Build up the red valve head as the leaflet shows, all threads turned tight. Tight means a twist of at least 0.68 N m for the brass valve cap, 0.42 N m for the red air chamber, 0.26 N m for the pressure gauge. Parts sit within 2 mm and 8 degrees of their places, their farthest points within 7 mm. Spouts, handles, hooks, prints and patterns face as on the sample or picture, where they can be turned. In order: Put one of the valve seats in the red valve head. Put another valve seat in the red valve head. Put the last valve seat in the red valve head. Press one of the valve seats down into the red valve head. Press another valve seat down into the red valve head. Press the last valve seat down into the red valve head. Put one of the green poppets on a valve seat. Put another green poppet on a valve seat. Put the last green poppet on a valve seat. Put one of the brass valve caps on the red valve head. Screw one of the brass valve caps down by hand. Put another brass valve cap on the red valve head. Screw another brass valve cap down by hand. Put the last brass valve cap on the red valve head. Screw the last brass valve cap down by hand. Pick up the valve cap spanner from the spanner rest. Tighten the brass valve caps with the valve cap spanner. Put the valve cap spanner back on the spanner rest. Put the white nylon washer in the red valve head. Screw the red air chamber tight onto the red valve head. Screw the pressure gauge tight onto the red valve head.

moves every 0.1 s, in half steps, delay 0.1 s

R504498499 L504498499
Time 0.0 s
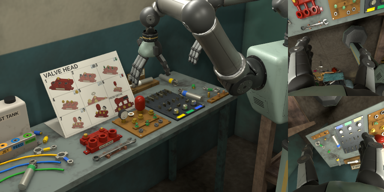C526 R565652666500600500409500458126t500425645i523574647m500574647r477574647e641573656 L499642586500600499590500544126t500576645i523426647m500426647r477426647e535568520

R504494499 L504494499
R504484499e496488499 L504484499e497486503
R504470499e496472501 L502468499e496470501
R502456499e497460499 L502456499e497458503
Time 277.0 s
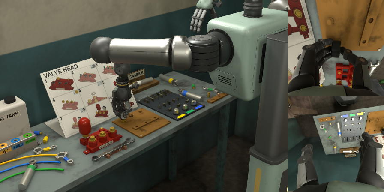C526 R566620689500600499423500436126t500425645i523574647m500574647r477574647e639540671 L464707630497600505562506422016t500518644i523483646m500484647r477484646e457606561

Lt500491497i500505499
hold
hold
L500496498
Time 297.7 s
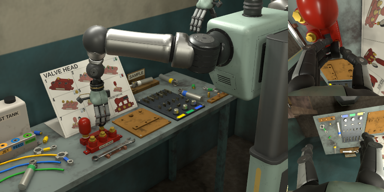C526 R566620689500600499423500436126t500425645i523574647m500574647r477574647e640540671 L441702604504600494448508585015t500517644i523484646m500484646r477487645e454593547

L506498502502438500500t500470483i500520492
L506498502502434500500
L506498502500432500500t500471484i500518493m500517494r500513495e497508492
L504498502500434500500t500478489i500513495m500512495r500509496
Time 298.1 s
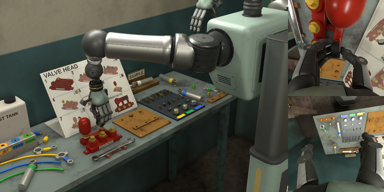C526 R566620689500600499423500436126t500425645i523574647m500574647r477574647e639540671 L441701604507600496415508552015t500517644i523484646m500484646r477487645e454595545

L504496502500458500500t500492497i500505499m500504499r500503499
L504494502t500501500i500501500m500499500r500499500
L506490498i500500499
L506488494i500500499r500499500
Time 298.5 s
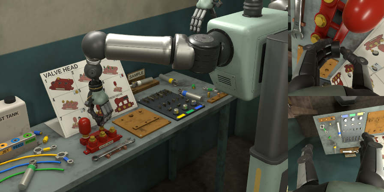C526 R566620689500600499423500436126t500425645i523574647m500574647r477574647e639540671 L442701604507600497409508542019t500520645i523483647m500483646r477487645e454596544

L505490490t500499499i500499499m500499499r500498500
L505494486t500501499i500497500m500497500r500496500
L505496482t500505499i500492500m500493500r500491500
L508496475t500510499i500490500m500490500r500488501
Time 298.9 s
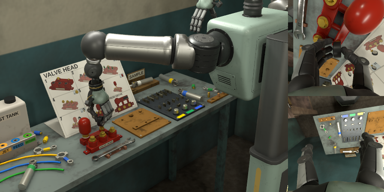C526 R566620689500600499423500436126t500425645i523574647m500574647r477574647e640540671 L442700602507600497409508541025t500524645i523480646m500481646r477483645e453595541

L525498462t500513499i500488500m500488500r500486501
L545498453t500513499m500490500r500489501
L554498468t500509500
L556498496t500505500
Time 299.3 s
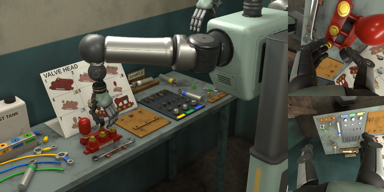C526 R566620689500600499423500436126t500425645i523574647m500574647r477574647e640540671 L450700595507600497409508541053t500539644i523469646m500469646r477469646e453596532

L546498525500500500500t500501500
L531498546t500498500
L506498560t500498500e502494560
L482500559t500500501
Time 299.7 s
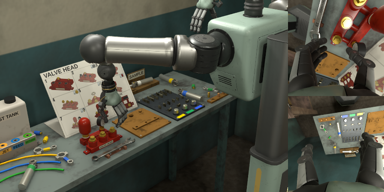C526 R567620689500600500423500436126t500425645i523574647m500574647r477574647e639540671 L456699603507600497409507541050t500536644i523468646m500468646r477468646e453595539

L460500537
L449500512
L451498483
L461498463
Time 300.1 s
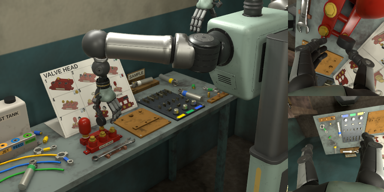C526 R566620689500600499423500436126t500425645i523574647m500574647r477574647e640540671 L446700606507600497409508541050t500536645i523468646m500468646r477468646e454595543

L483498451
L506498447t500499500
L529498456
L544498473t500497500
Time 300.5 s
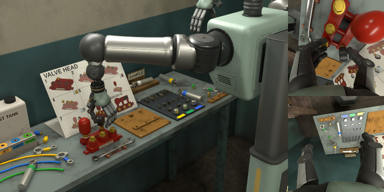C526 R566620689500600499423500436126t500425645i523574647m500574647r477574647e640540671 L446700596507600497409508541052t500538645i523468646m500468646r477468646e453595533

L552498498
L550498521t500496500e500496522
L537498542t500496500e501496548
L516498555t500497500e502496558
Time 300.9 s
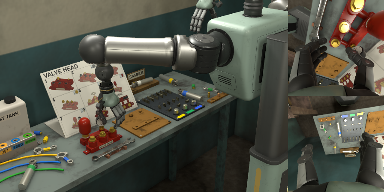C526 R566620688500600500423500436126t500425645i523574647m500574647r477574647e639540671 L456699599507600497409507541047t500532645i523468646m500468646r477468646e453595535

L488498555
L465498543
L451500517t500503500
L447500492t500504500
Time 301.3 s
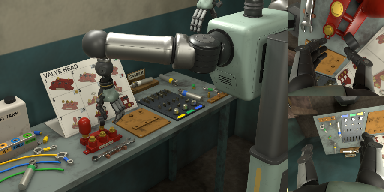C526 R566620689500600499423500436126t500425645i523574647m500574647r477574647e639540671 L450700607507600497409508541045t500531645i523468646m500468646r477468646e454595544

L460498467t500504500
L477496452t500504500
L502498446t500503500
L525498452
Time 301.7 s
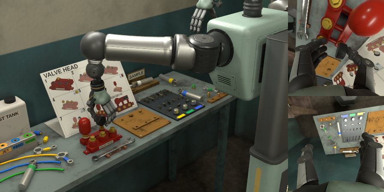C526 R566620689500600499423500436126t500425645i523574647m500574647r477574647e640540671 L445700597507600497409508541052t500537645i523468646m500468646r477468646e453595536

L542498469
L553498490t500498500
L551500517t500497500e499496520
L541498537t500496500
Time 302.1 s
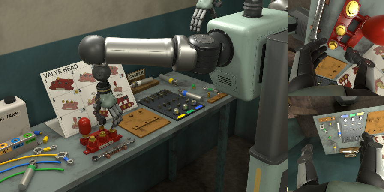C526 R566620688500600500423500436126t500425645i523574647m500574647r477574647e639540671 L455699596507600497409508541050t500536645i523468646m500468646r477468646e453595533

L518498553
L494500557
L469500546
L452500525
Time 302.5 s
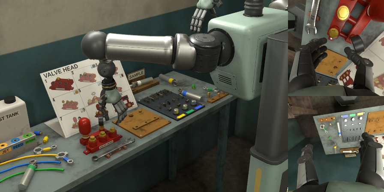C526 R567620689500600499423500436126t500425645i523574647m500574647r477574647e639540671 L452699607507600497409508541046t500532645i523468646m500468646r477468646e454595543

L448498496t500503500
L454498471
L473498454t500504500
L494498446
